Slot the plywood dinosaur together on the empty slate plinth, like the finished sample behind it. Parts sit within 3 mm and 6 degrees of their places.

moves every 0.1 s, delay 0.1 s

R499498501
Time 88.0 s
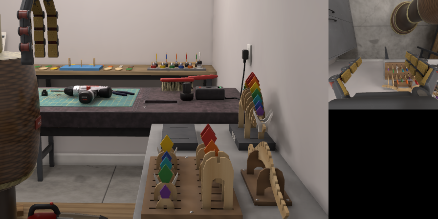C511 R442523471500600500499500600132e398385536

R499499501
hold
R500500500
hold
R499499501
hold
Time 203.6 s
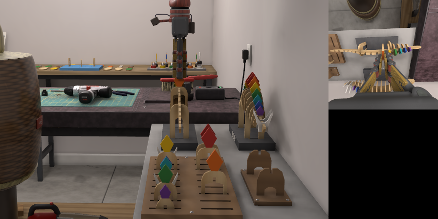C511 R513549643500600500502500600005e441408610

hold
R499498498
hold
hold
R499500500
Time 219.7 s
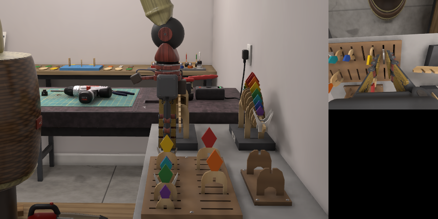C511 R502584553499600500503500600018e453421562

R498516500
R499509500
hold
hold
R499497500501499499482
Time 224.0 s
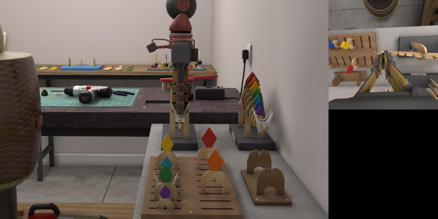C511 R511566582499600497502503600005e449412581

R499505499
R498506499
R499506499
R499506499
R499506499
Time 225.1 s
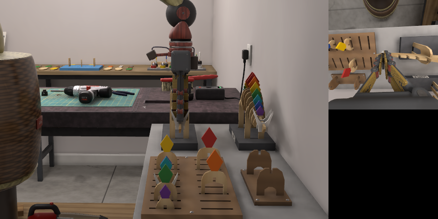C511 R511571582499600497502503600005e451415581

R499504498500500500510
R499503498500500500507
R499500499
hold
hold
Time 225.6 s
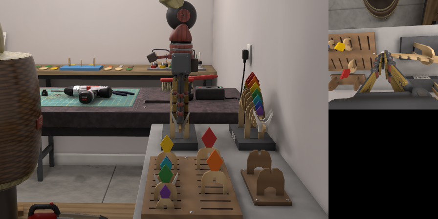C511 R511572581499600497502503600008e452416581

hold
hold
hold
hold
R499487499
R499475499
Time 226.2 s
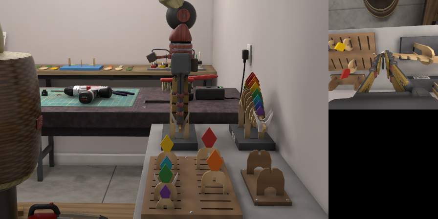C511 R511572581499600497502503600013e452416581

R499459498
R496454494
R496463476
R494483457500500500505
R493502445501500501500
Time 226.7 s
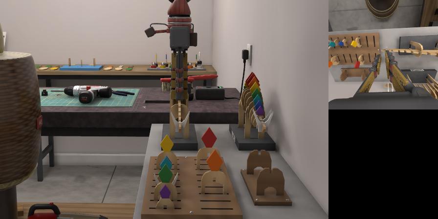C511 R510554576500600497502503600013e443405578

R494511442
R493515442
R492514444
R491513444500500499500
R491513444
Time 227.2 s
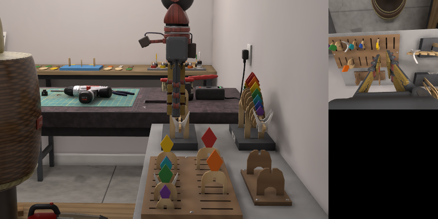C511 R506561544499600499502501600018e444409559

R491515443500500500500
R492515443
R493515443500500500500
R493514444
R492515448
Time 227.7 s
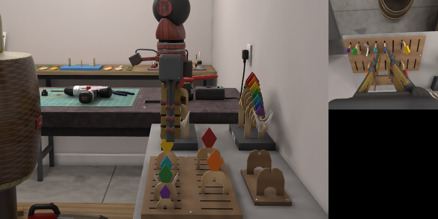C511 R502570514499600501502499600018e445417541

R493517454
R495520472
R498520489
R499513500
hold
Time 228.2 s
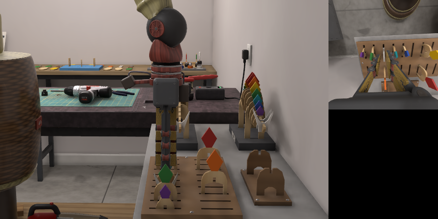C511 R500579500499600501502499600018e447424532

hold
hold
hold
hold
R500498502
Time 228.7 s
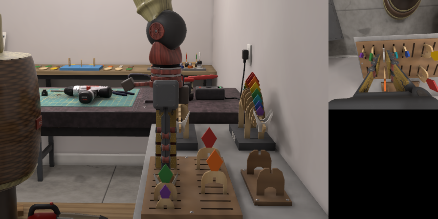C511 R500580501499600500502500600018e447425532

hold
hold
hold
hold
R499503501
R499509501
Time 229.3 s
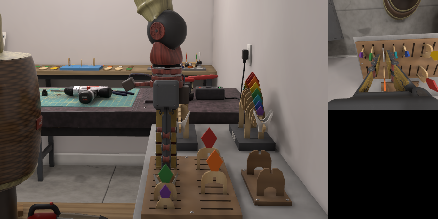C511 R501580501499600500502500600018e447425532

R498516502
R499519501
R498519502
R499515501
R498508501
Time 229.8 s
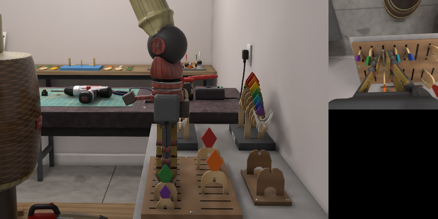C511 R501588501499600500502500600018e450431531

hold
hold
R499498502500500500482
Re505501497
hold
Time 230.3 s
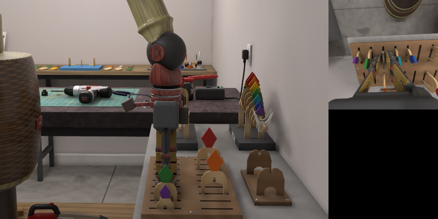C511 R501590501499600500502500600018e451433530

hold
hold
hold
hold
hold
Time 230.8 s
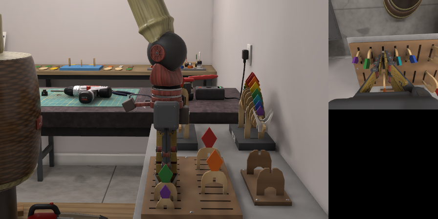C511 R501591501499600500502500600006e451433530

R499496500
R499487500
R499475501
R499460502
R499450506
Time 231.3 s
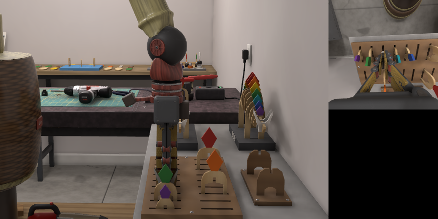C511 R501586501500600500502500600005e450429531

R501448517
R502454531
R504468545
R506480554
R506488559
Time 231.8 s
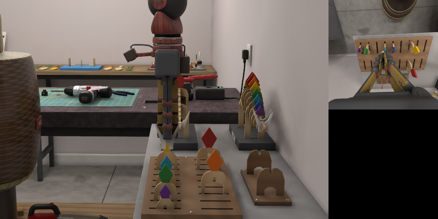C511 R502564512500600499502501600005e443412542

R506489559501500500500
R505489559
R505489559
R505489559
R505489559
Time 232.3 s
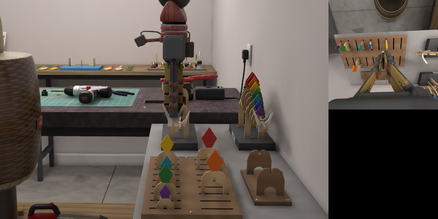C511 R506558542499600499502501600005e442406559

R506489559
R506489558
R506489558
R505492556
R504507547
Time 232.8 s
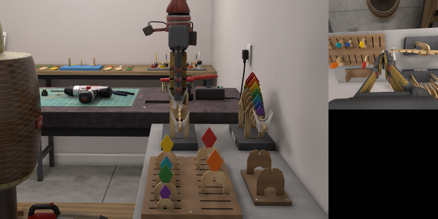C511 R509553572499600499502501600005e441403575

R503522535
R502528518
R501524505
R499514498
R498504498
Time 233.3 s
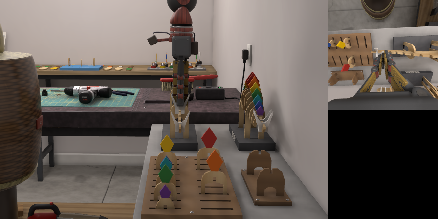C511 R511562588499600499502501600005e447410583

hold
hold
hold
hold
R500499498
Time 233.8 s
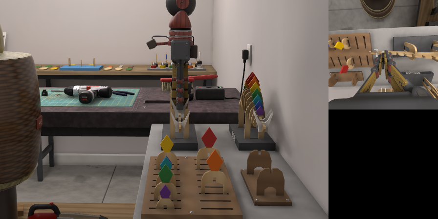C511 R511564588499600500502500600005e448411583

R499499497
hold
hold
R499498499
hold
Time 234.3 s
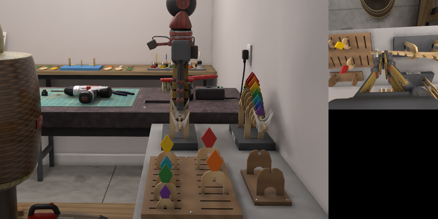C511 R511564587499600500502500600005e448411583

R499499499
R499500499499500500500
R499501499
R499501499498500500500
R499502499
R499503499
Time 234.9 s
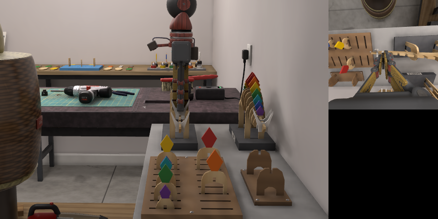C511 R511565587499600498502502600005e448411583

R499504499
R499504499
R499504499
R499505499
R498505499
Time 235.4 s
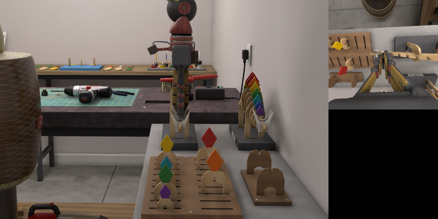C511 R512568587499600498502502600005e450414584

R498505499
R499503499
hold
hold
hold
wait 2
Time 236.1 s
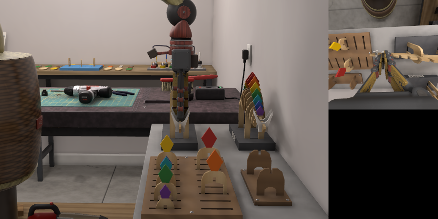C511 R511570587499600498502502600005e451415584

R498498499
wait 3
R499501499
R499503499500500500510
R499502499500500500507
R499500499
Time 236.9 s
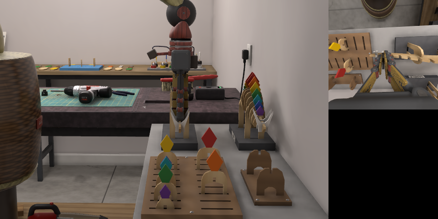C511 R511571587499600497502503600005e451415584

hold
hold
hold
hold
R499498499
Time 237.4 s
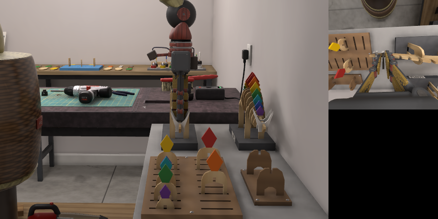C511 R511572587499600497502503600013e452416584

hold
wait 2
R499489499
R499477499
R499462498
R497457493
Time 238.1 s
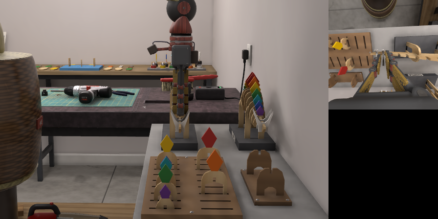C511 R511566587499600497502503600013e449413584

R497466476
R495483458500500500505
R494498446
R495504444
R494506444
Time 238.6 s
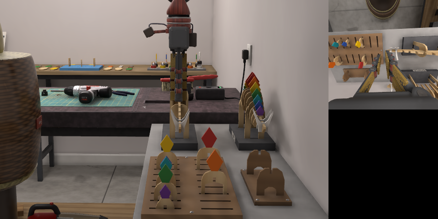C511 R509555570500600498502502600013e442405575

R493505445500500500500
R493504445
R493505445500500500500
R493506444
R494505444
